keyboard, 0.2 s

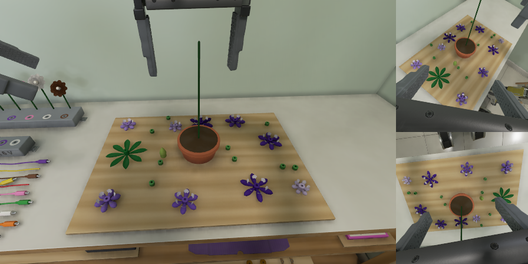R -7 115 281, 0 100 0, -98 0 -18, 110. L -262 130 278, 64 67 38, 52 0 -86, 110. Base. Head -11 42. Camera 460, 0 67 74, 100 0 0

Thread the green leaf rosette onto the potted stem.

R> d13 f35 w8 k1 e14 x40 L> d5 f27 w13 x33
